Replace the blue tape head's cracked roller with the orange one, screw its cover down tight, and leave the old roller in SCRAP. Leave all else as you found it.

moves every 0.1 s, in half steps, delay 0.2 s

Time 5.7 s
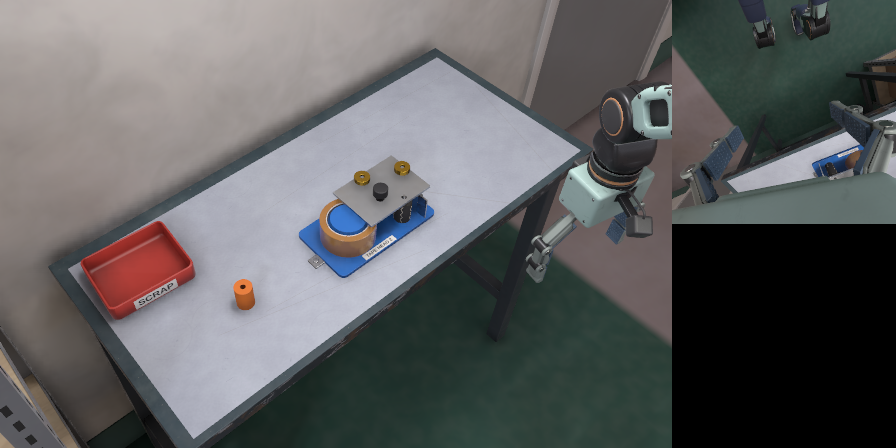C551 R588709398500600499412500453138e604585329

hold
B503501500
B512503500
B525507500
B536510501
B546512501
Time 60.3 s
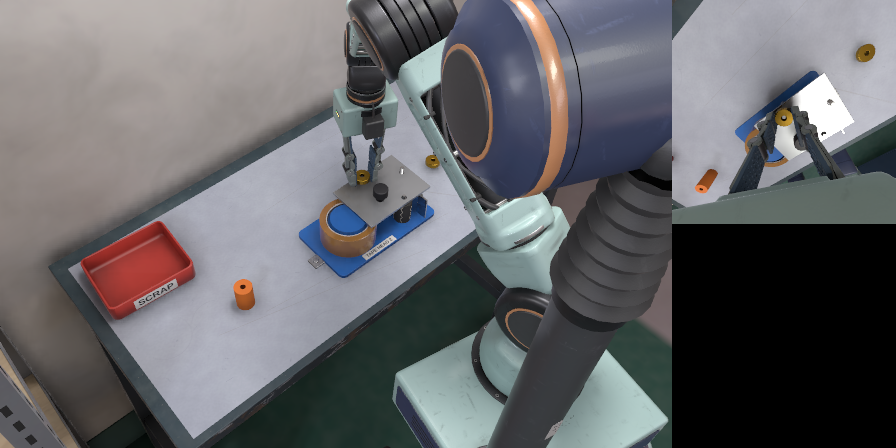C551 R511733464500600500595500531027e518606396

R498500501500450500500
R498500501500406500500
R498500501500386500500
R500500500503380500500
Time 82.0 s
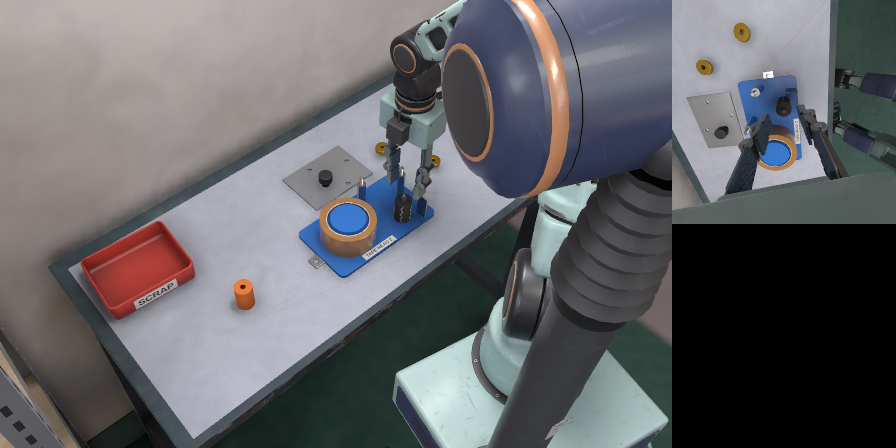C551 R530729454500600500576500435046e571597404

R500502500
hold
hold
hold
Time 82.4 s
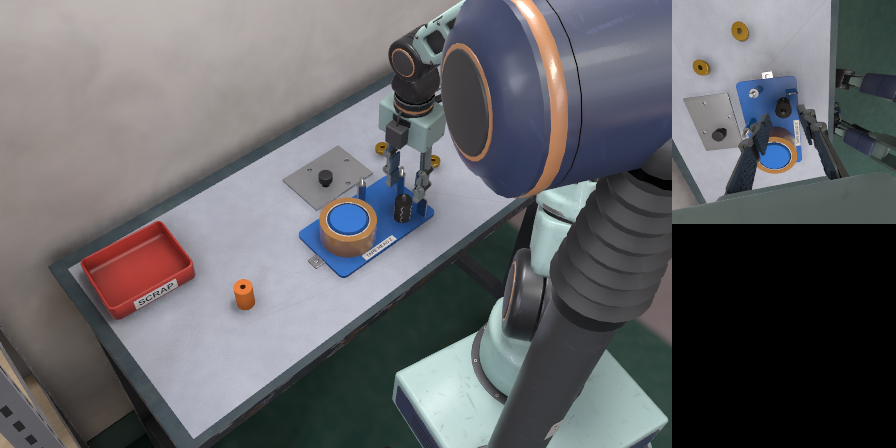C551 R530730454500600500576500435046e571598405

R500512500
R498528501
R498540501
R500546500
R500542500
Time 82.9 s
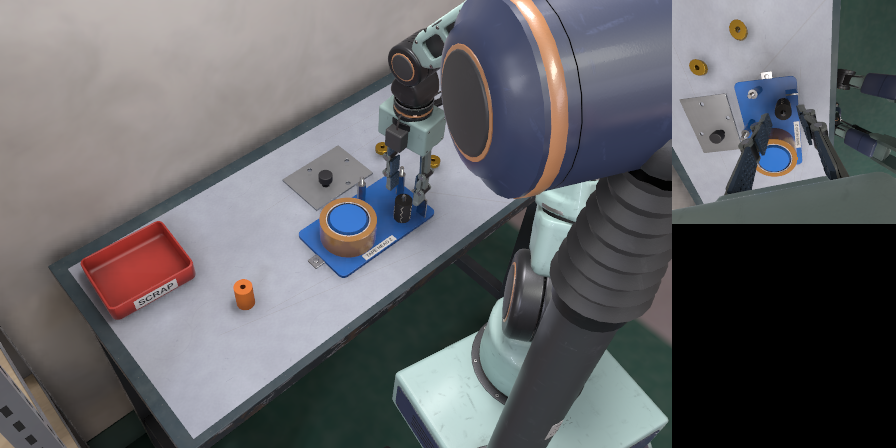C551 R530732454500600500576500435046e570599407

R500532500
R500516500
hold
hold
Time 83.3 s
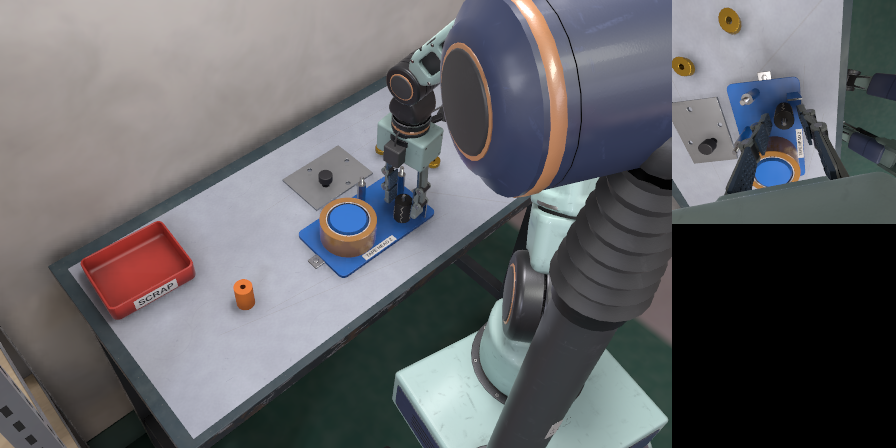C551 R530742454500600500576500435046e569603413

R500500500501500502475
hold
hold
hold
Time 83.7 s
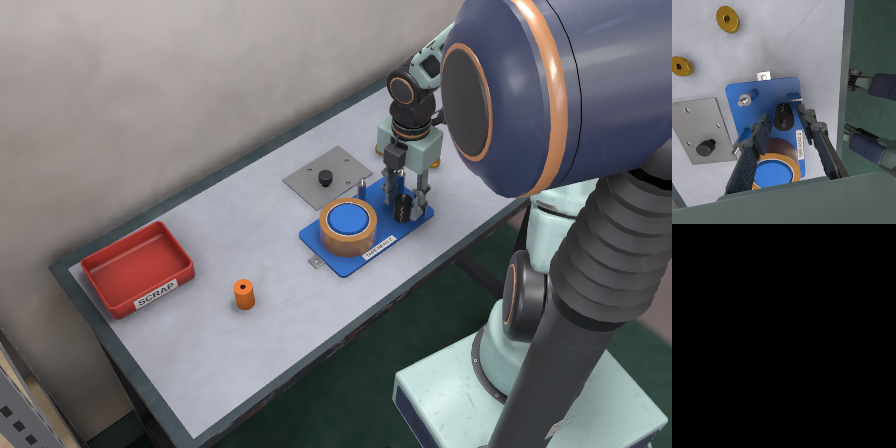C551 R530742454500600500576500435045e568603413

hold
hold
hold
hold
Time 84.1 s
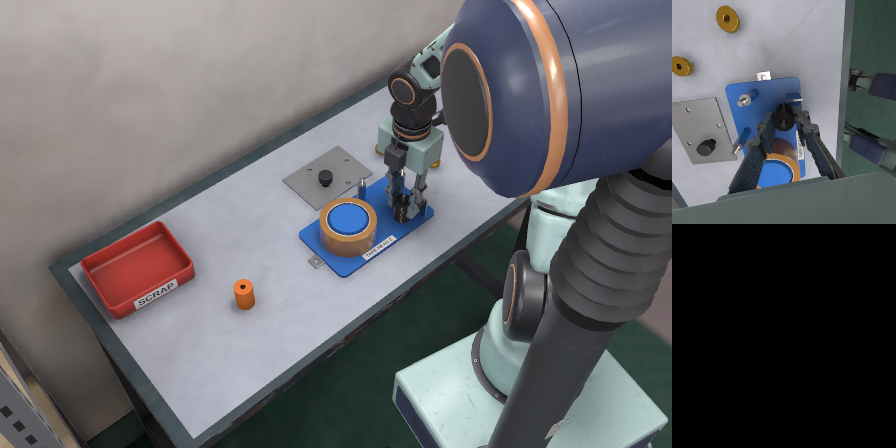C551 R530742454500600500576500435030e569603413

R500478500
R500456500
R500440500
R500434500499502498500e515474462
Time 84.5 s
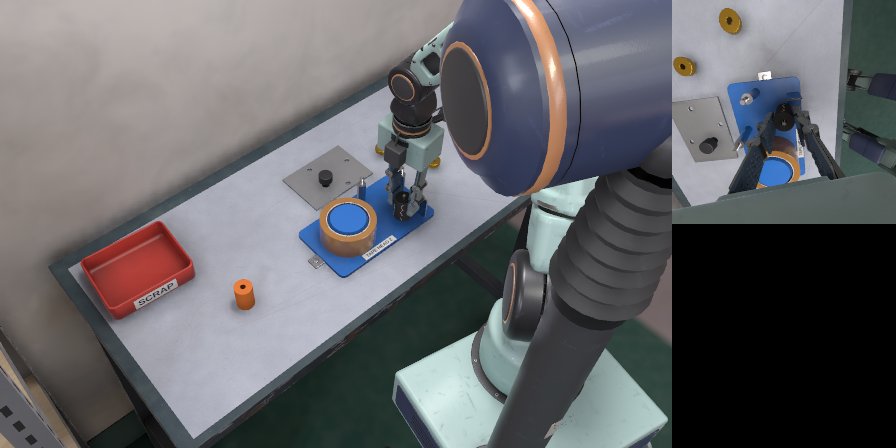C551 R530739454500600500576500435030e569603412

R497426500
R489428496500504500500
R453446487500510500500
R415466479500516500500
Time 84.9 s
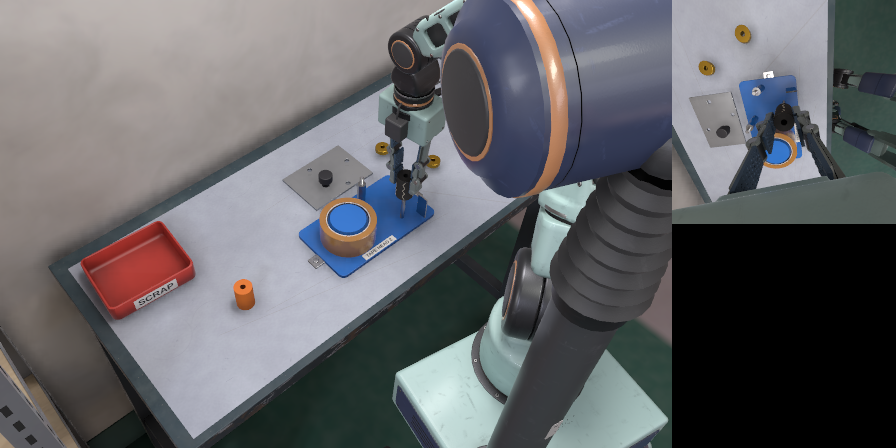C551 R529724454500600500575500434030e571596403

R393486474500518500500
R386496472500516500500
R388502471498516501500
R385502470500516503500
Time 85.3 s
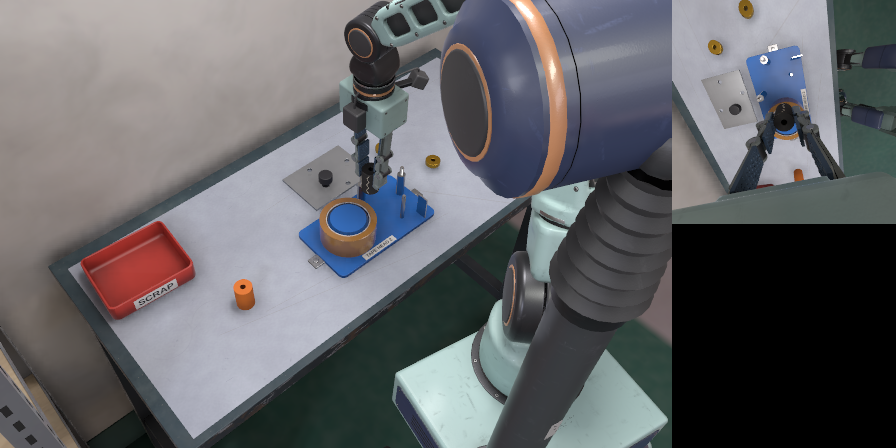C551 R511717449501600500567500426030e564594400

R386500469501516502500
R386500469501516502500
R386500469500516503500
R388500471500516503500
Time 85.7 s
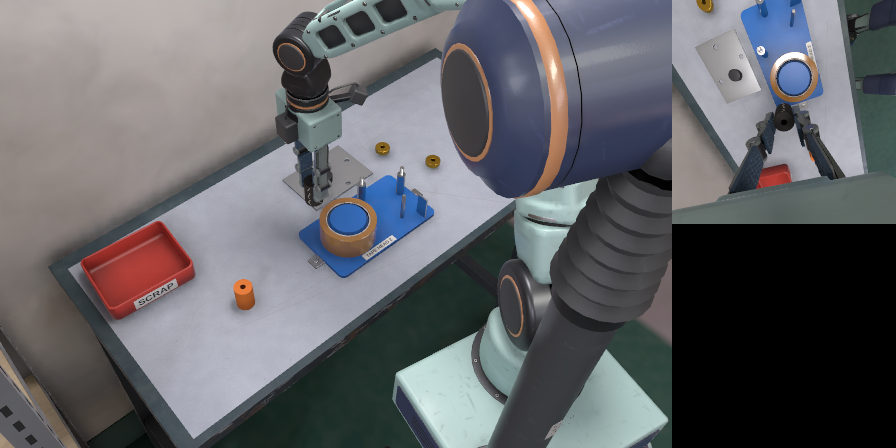C551 R489718443501600500559499419030e551598404

R388500471501516502500
R385500470501514502500
R385500470501514502500
R391498471501516502500
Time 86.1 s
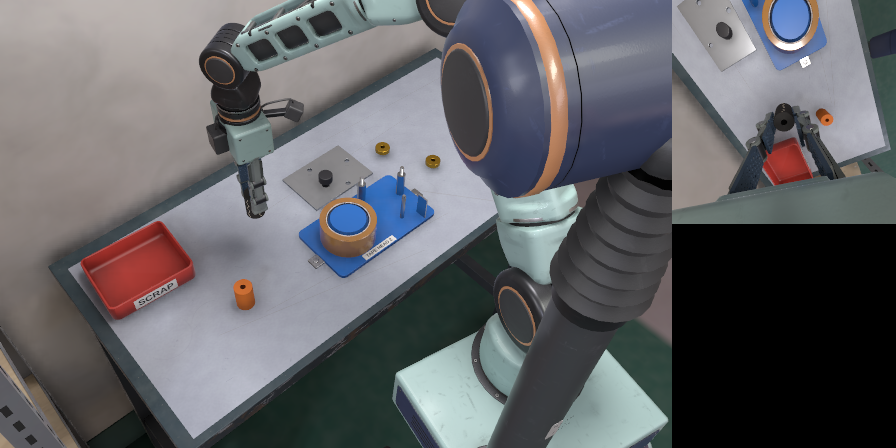C551 R461718435501600500547499412030e535604407

R388498471501516504500
R386500469501516504500
R386502469501516502500
R388508471501516502500
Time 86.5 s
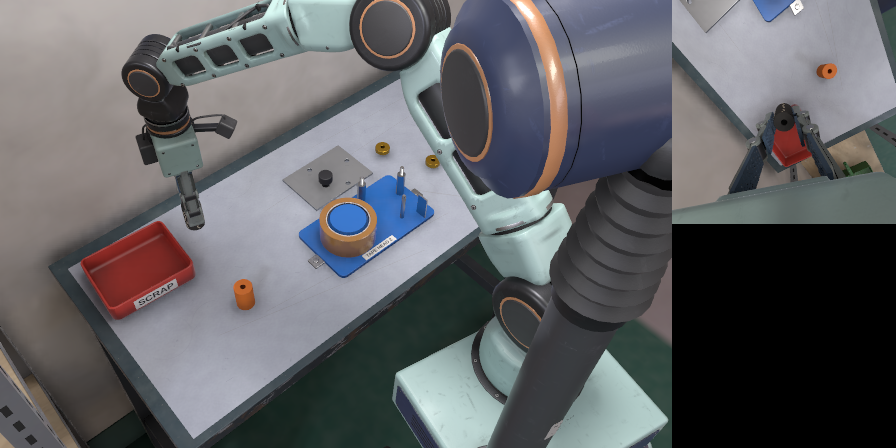C551 R437718428500600500536500407030e518614406

R400532473501518502500
R421556480500518503500
R451562488500514503500
R480552498503510503500
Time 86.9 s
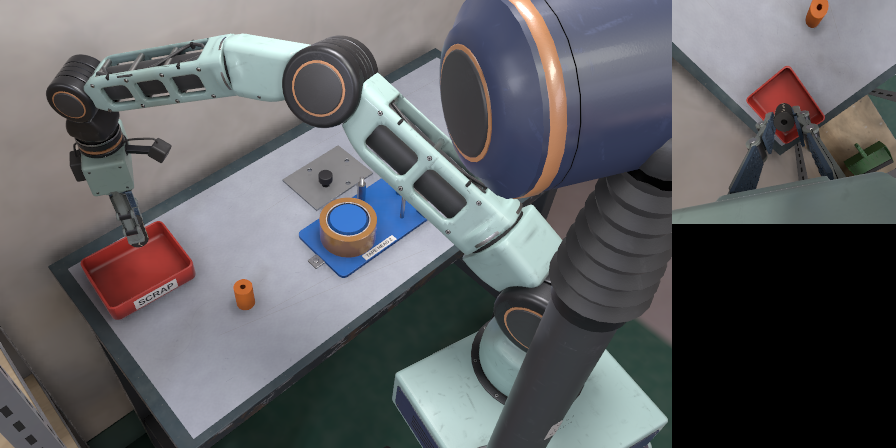C551 R414723422501600500524499403030e499629401

R497530503
R501514502
hold
R501500502
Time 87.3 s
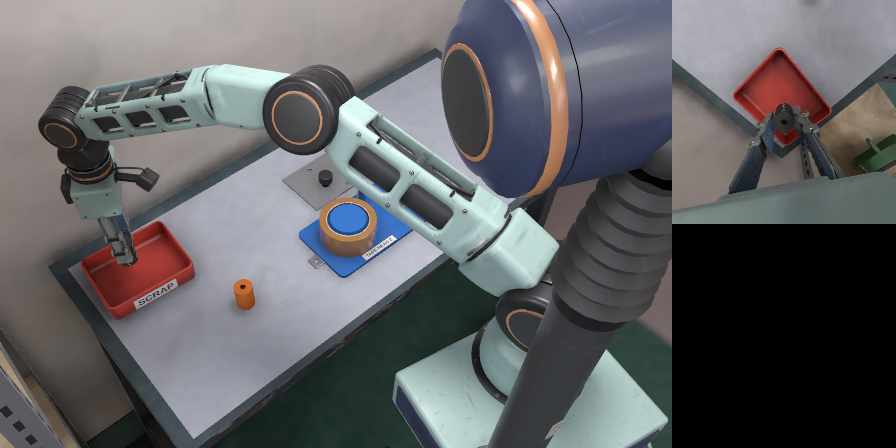C551 R410733421500600501518501402030e493639400

R500500500
hold
hold
R500516500
R500532500
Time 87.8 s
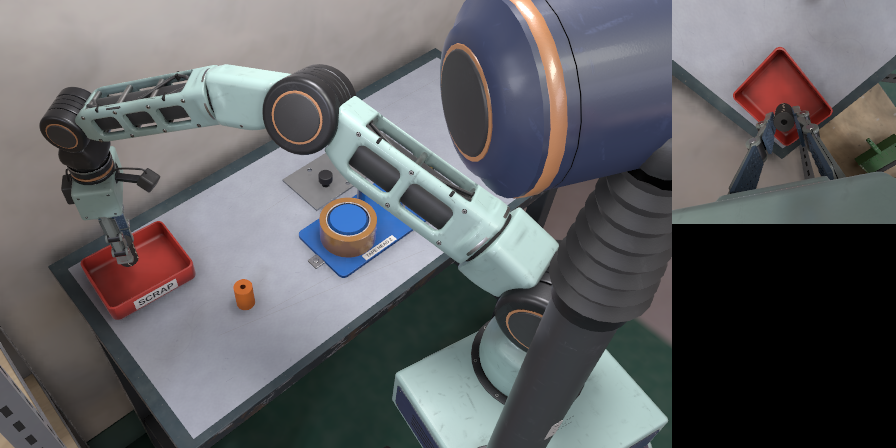C551 R410733421500600501518501402030e493639400

R500542500
R500544500
R500534500
R500522500
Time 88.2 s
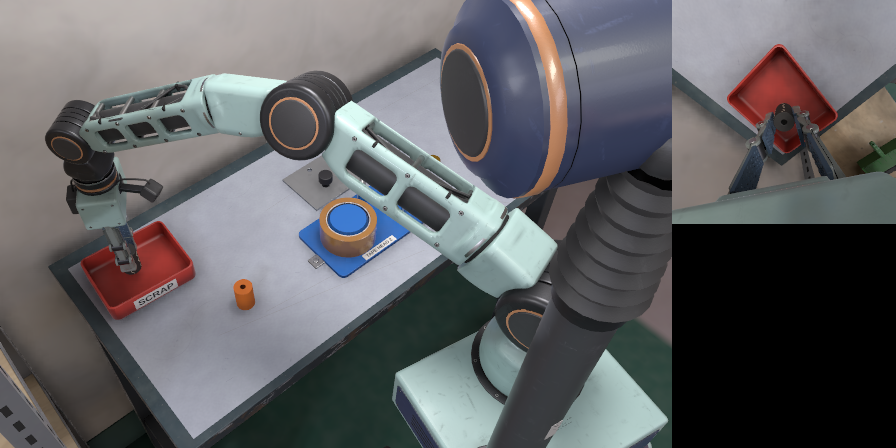C551 R410740421500600500518500402030e492641400

R500510500
hold
hold
R500502500500500500514
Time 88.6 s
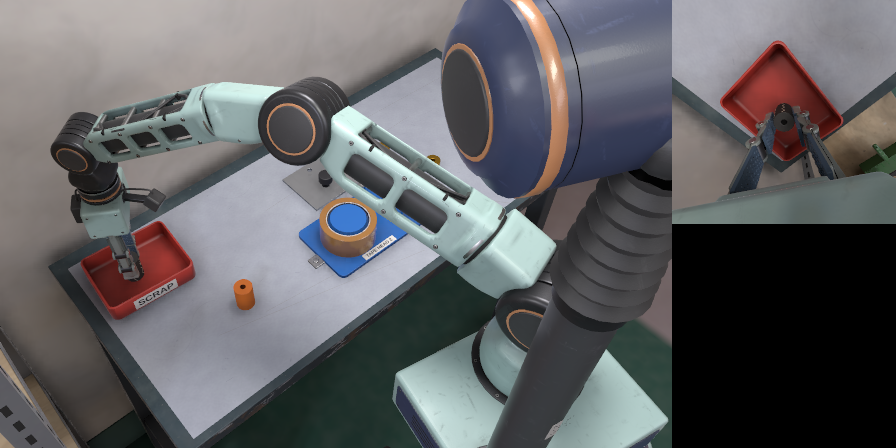C551 R410744421500600501518501402030e491644401

hold
hold
hold
hold
hold
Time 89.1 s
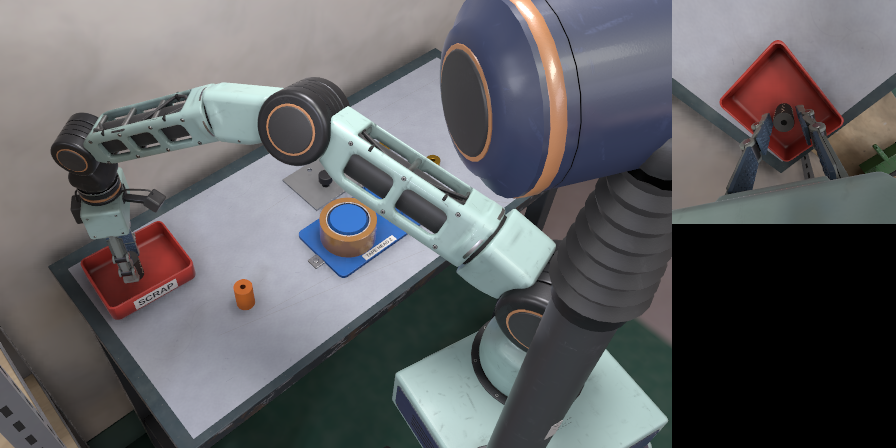C551 R410744421500600500518500402043e491644401

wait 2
R500478500e505494506
R500454500
R506432498498494501500
R516424494499486498516
R547432487499478498500
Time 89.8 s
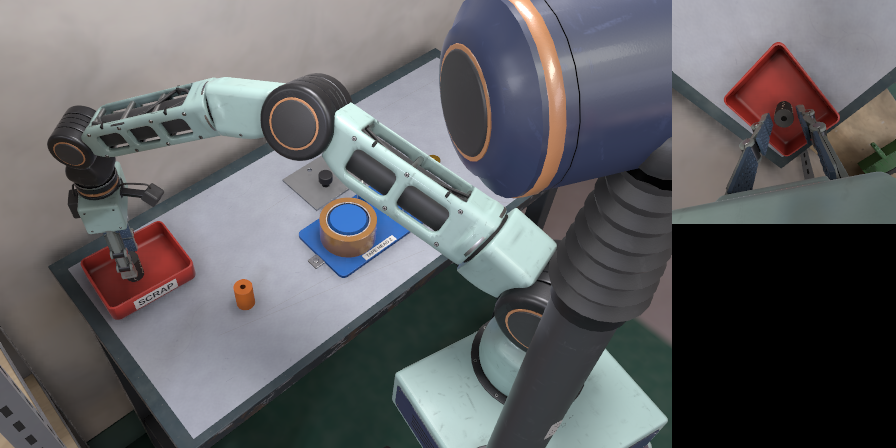C551 R410739421500600501518501402044e492642401

R581452475500472500500
R602474470500470500500
R608492468499472498500
R610500467497474497500
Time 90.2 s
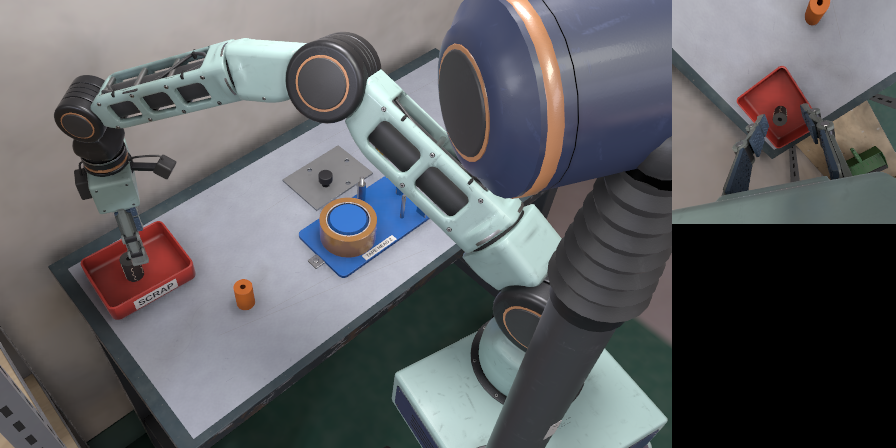C551 R420725418499600500533501406060e503625402

R613502467500474497500
R605510468500474497500
R594522472497474497500
R563534482497478497500
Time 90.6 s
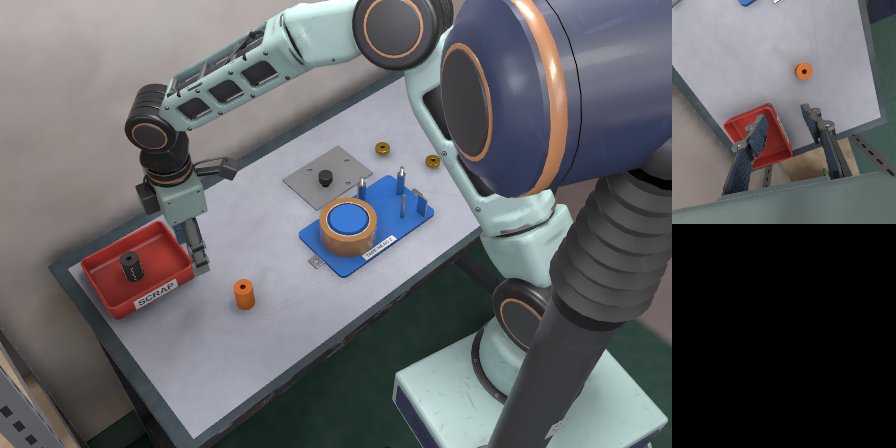C551 R444724411499600501552501415060e520608401

R529540491499484498500
R507530496499492498500
R502516499
R498504501
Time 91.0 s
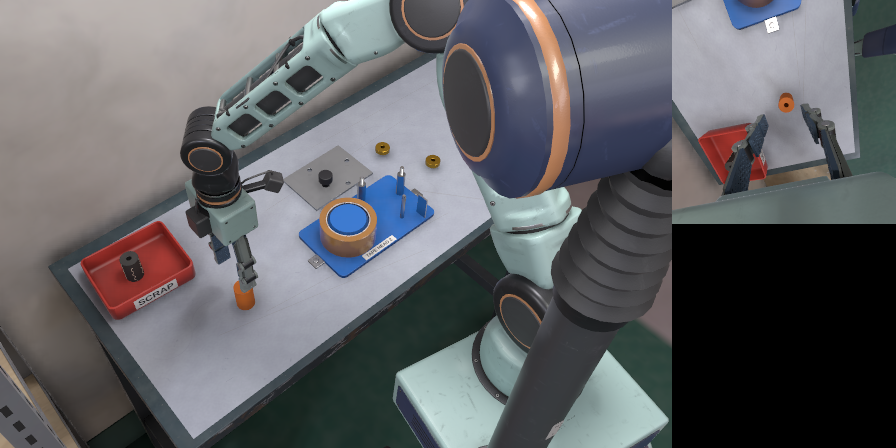C551 R458729407499600501564501424060e527604400

R498502501
hold
hold
hold
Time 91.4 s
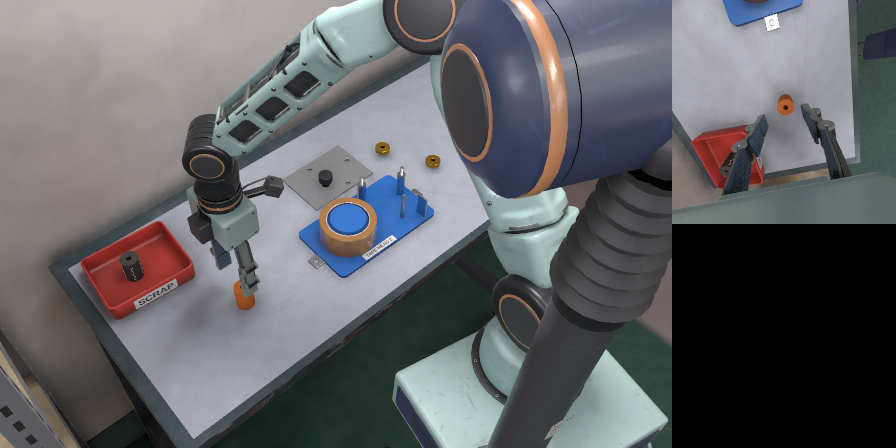C551 R458732407500600500566500425060e526605401

R506514501
R510528500
R508538501
R503540500
R500540500
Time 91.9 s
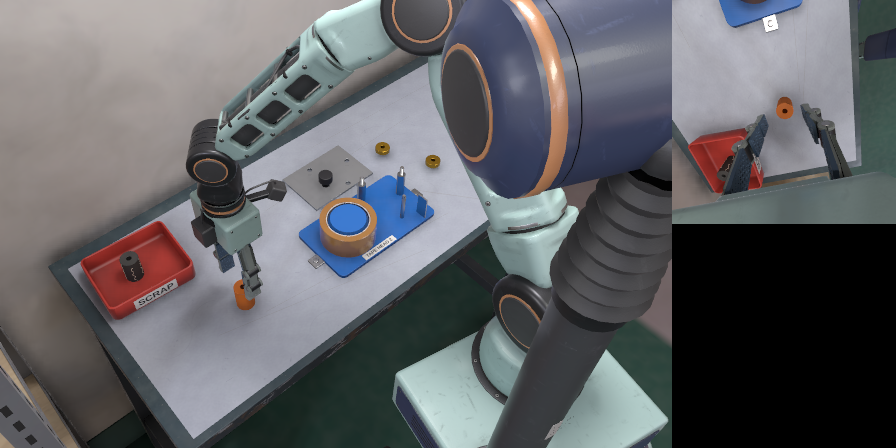C551 R460735407500600500566500425060e525606402

R500534500
R500518500
hold
hold
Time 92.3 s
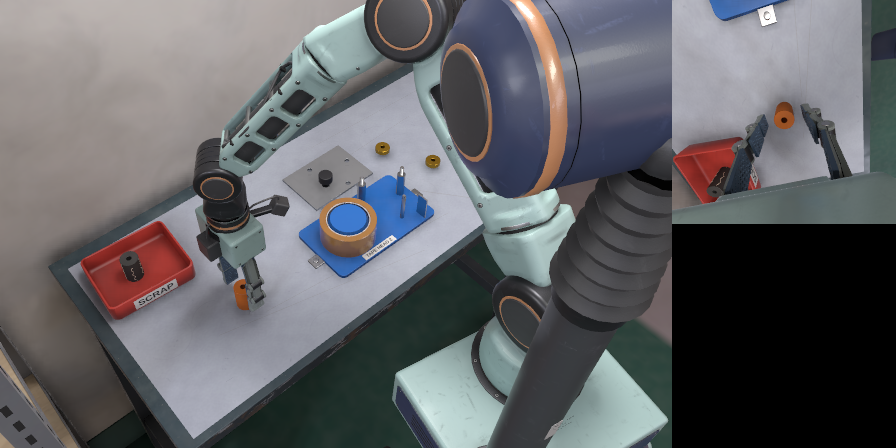C551 R460744407500600500566500425060e521610404

R500500500500500500462
hold
hold
hold
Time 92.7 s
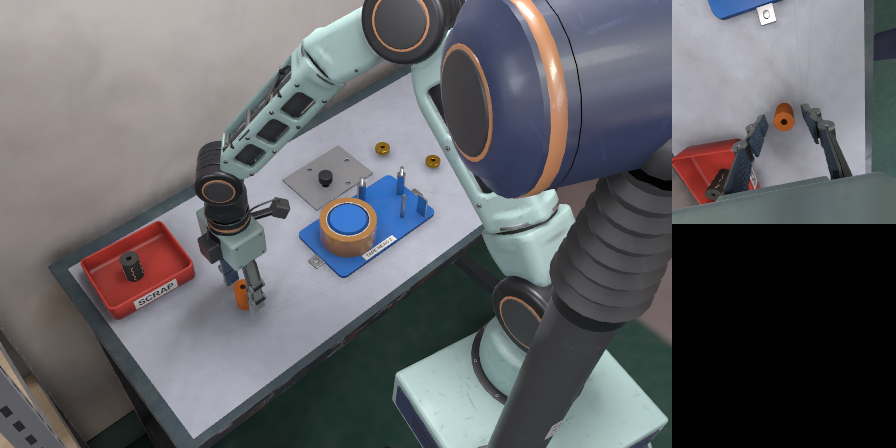C551 R460744407500600500566500425060e521610404

hold
hold
hold
hold
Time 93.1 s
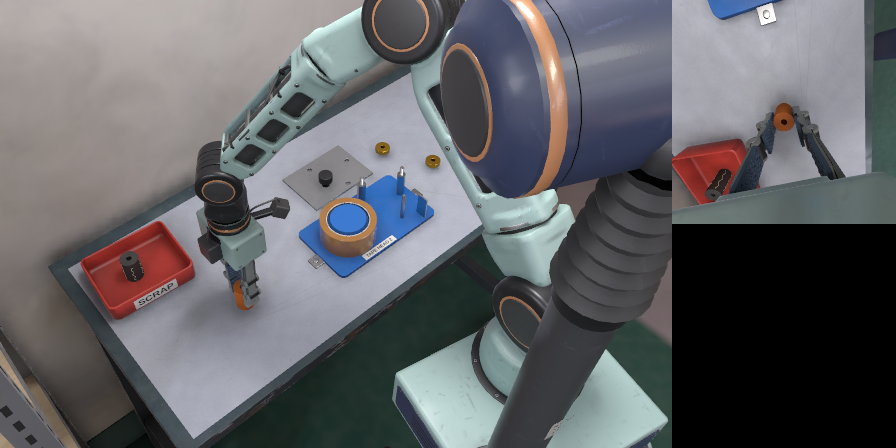C551 R460744407500600500566500425030e521610404

R500500500500500500490
hold
hold
hold
hold
